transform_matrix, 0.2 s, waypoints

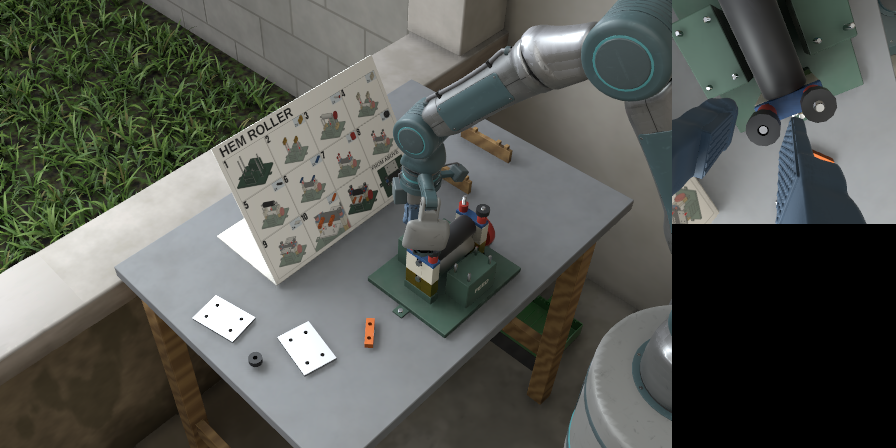R 508 134 167, 1 0 -100, -83 56 -1, 35. Base. Camera -177 817 1189, 56 -42 -72, -62 -78 -3
matrix: -0.559 -0.829 0.006 0.508 -0.829 0.559 -0.001 0.134 -0.003 -0.006 -1.000 0.167; gripper: 0.035
base: 0.000 0.000 0.000

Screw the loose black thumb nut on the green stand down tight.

matrix: -0.105 -0.994 0.002 0.506 -0.994 0.105 -0.007 0.127 0.006 -0.002 -1.000 0.167
base: -0.001 -0.001 0.000
